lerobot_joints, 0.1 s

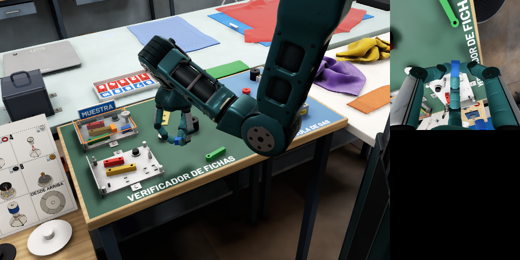R joints 17 4 114 -35 -107 -114, 368 -136 962, 1 11 -99, 11 99 11, 15, tips 0 -15 152, 14 8 152, -13 8 151. Torso joints 813. Base. Camera 105 513 1479, 26 -77 -58, -96 -27 -6
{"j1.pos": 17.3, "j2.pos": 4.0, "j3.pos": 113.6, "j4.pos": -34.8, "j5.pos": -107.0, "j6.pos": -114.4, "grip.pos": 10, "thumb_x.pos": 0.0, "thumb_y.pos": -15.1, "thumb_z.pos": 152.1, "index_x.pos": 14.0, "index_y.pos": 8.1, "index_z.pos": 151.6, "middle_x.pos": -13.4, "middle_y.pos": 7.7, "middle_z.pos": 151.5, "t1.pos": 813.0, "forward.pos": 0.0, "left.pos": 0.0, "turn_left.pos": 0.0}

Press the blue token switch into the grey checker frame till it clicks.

{"j1.pos": 11.4, "j2.pos": 7.8, "j3.pos": 107.6, "j4.pos": -31.6, "j5.pos": -102.8, "j6.pos": -116.9, "grip.pos": 0, "thumb_x.pos": 0.0, "thumb_y.pos": -1.6, "thumb_z.pos": 145.2, "index_x.pos": -3.3, "index_y.pos": -1.7, "index_z.pos": 141.2, "middle_x.pos": 3.7, "middle_y.pos": -1.9, "middle_z.pos": 141.0, "t1.pos": 813.0, "forward.pos": 0.0, "left.pos": 0.0, "turn_left.pos": 0.0}
